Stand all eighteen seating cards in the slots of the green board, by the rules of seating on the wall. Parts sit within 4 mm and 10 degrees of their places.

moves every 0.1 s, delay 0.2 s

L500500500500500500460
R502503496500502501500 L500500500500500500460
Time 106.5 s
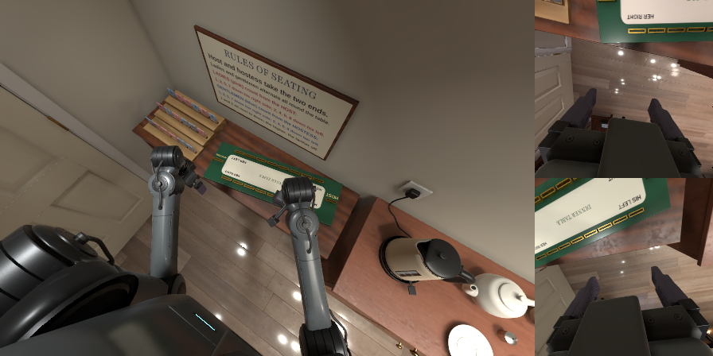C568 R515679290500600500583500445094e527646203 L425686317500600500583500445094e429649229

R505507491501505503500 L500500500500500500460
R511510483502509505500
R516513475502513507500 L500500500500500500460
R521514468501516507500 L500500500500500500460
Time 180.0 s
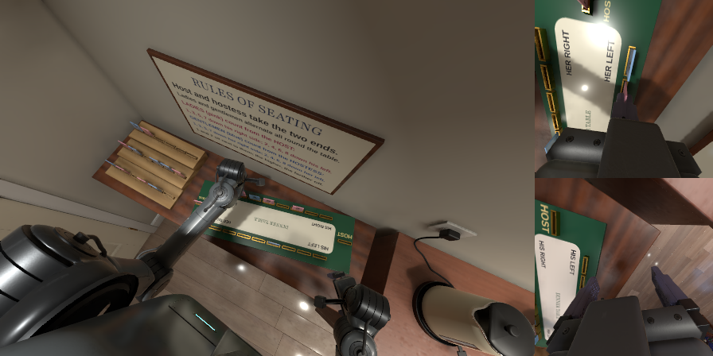C568 R553690228500600500523500403094e530646142 L470705316500600500526500597002e420654242

L500505500
L500505500
L500505500
L500504500
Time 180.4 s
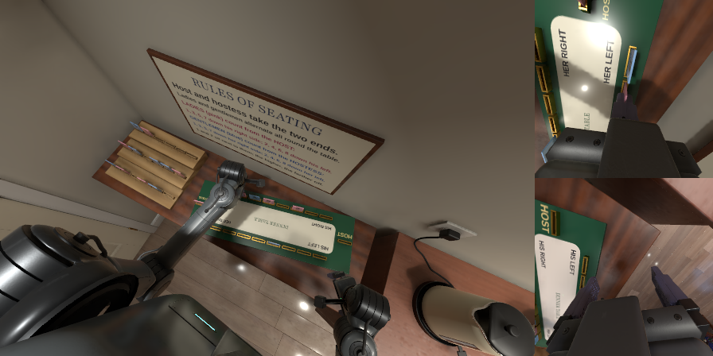C568 R553690228500600500523500403094e530646142 L470707315500600500526500597002e421654241

L500502500
L500501500500500499518
hold
hold
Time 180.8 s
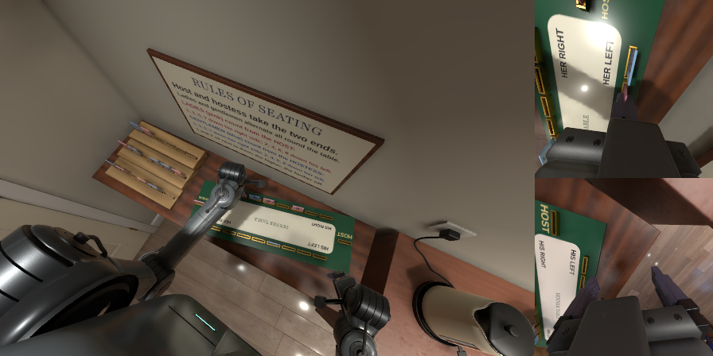C568 R553690228500600500524500403094e530646142 L470708315500600500526500597002e422654240

hold
hold
hold
hold
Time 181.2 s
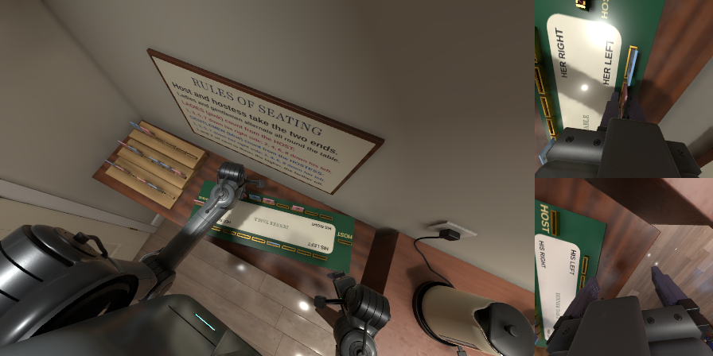C568 R553690228500600500523500403094e530646142 L470709315500600500526500597020e422654240

hold
hold
hold
hold
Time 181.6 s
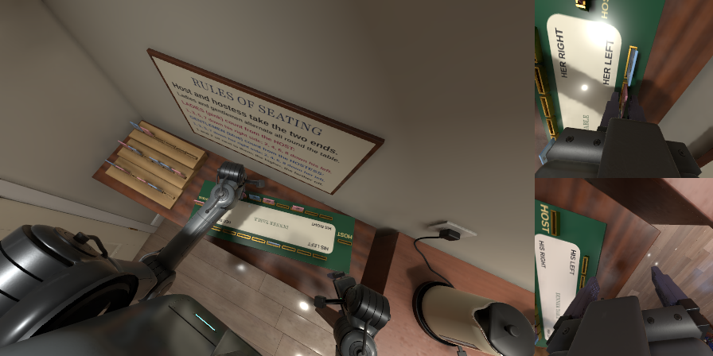C568 R553690228500600500523500403094e530646142 L470709315500600500526500597020e422654240

hold
L500492500
L499482500
L495474502
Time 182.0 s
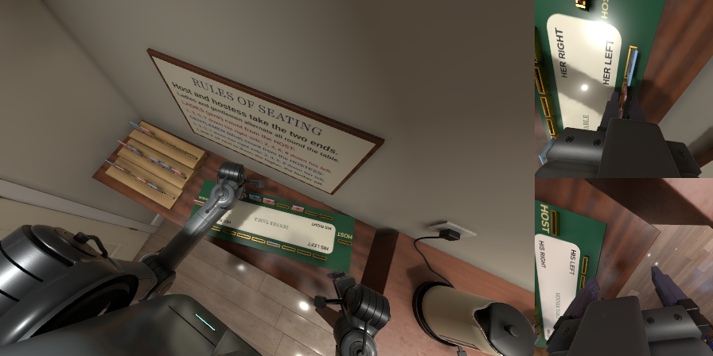C568 R553690228500600500524500403094e530646142 L470707315500600500526500597020e421654240

L489470503
L475473506499501501500
L461480508499502501500
L452487509500502500500
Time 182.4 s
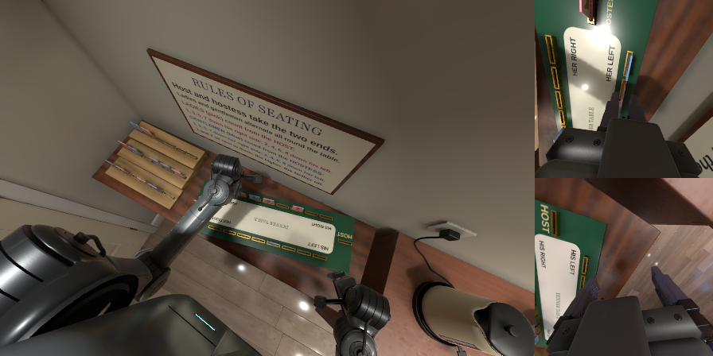C568 R553690228500600500523500403094e530646142 L465695317500600500526500596020e417653242

L449494510500502500500
L449498511500503500500
L449500511500503500500
L449502511500503501500
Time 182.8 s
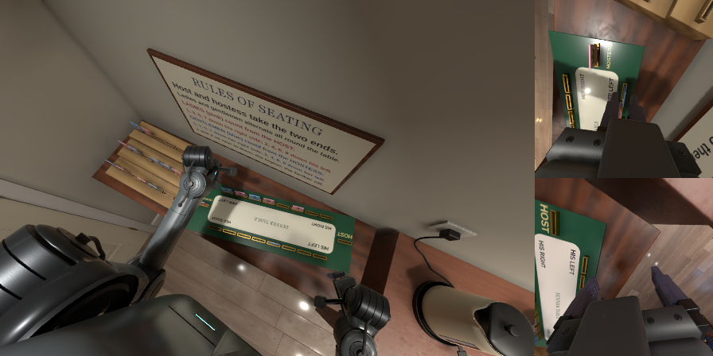C568 R553690228500600500523500403094e530646142 L443691321501600500530500595020e417653237

L449503511500502501500
L448503511500502501500
L448503511500503501500
L449503512500503500500
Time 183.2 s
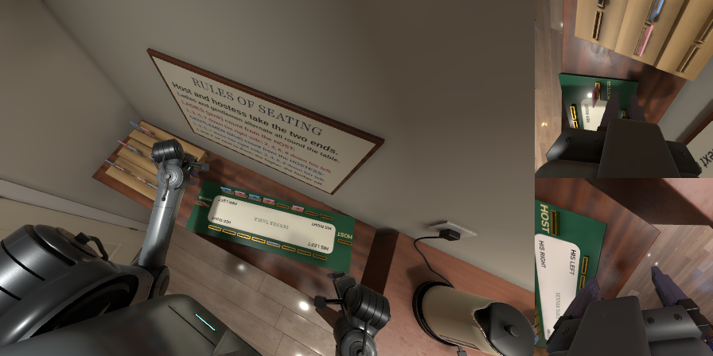C568 R553690228500600500523500403094e530646142 L420692326500600500533500594020e420653238

L449503512500502500500
L449502511500502501500
L448502511501503501500
L448502512501503501500
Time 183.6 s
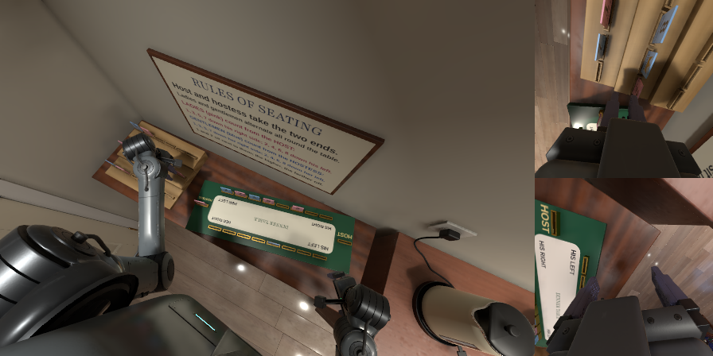C568 R553690228500600500524500403094e530646142 L397694331501600499537500593020e421654246

L449503511500502501500
L449502511500502501500
L449502511500502500500
L449502511500503500500
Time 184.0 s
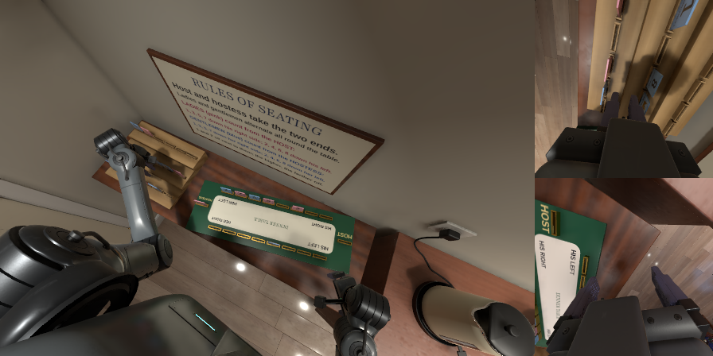C568 R553690228500600500523500403094e530646142 L374695335500600500541500591020e417653258

L449502511500503501500
L452502511500502501500
L457502509500502501500
L468501507
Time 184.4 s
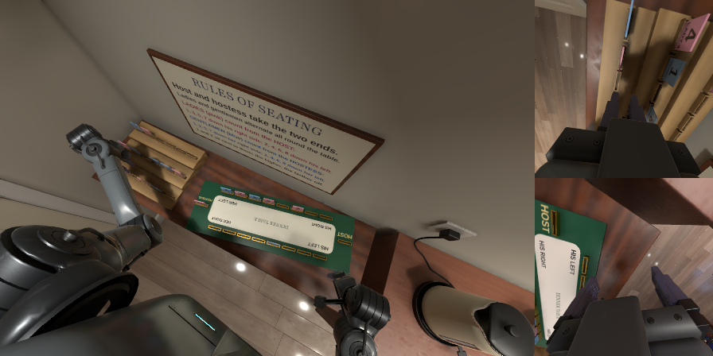C568 R553690228500600500523500403094e530646142 L352696340501600500544500590020e408648270

L480501504501501500500
L491501502
hold
hold
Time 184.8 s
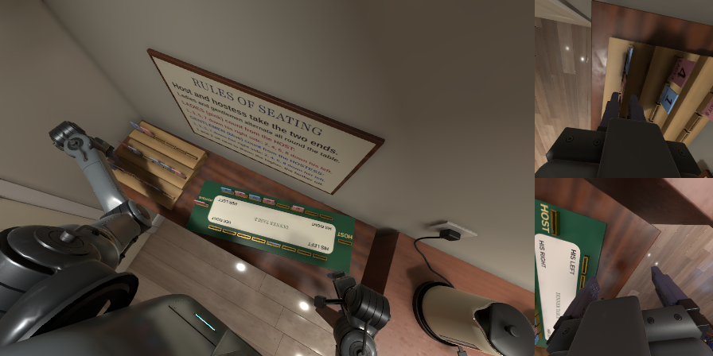C568 R553690228500600500523500403094e530646142 L342696342501600500546499589020e403644276

hold
L500509500
L499519500
L500524500
L500522500
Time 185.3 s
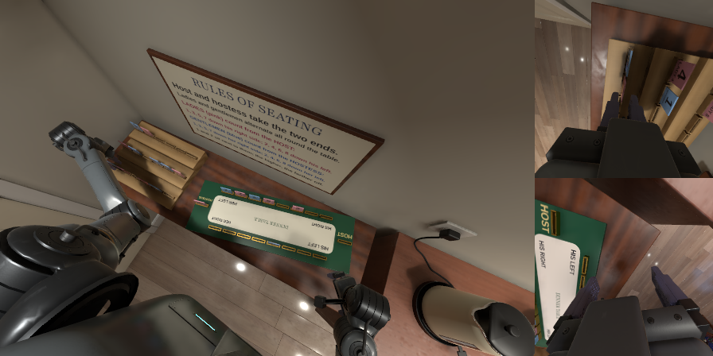C568 R553690228500600500524500403094e530646142 L342699342500600500546500589020e403644276

L500516500
L500510500
L500505500
hold
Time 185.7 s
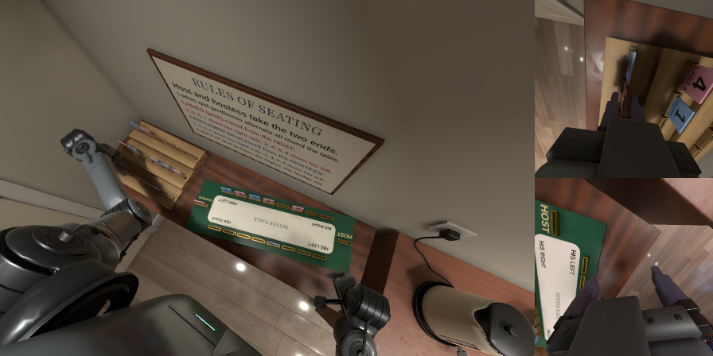C568 R553690228500600500524500403094e530646142 L342708342500600500546500589020e404644277

hold
L500500500500500501480
hold
L500500500
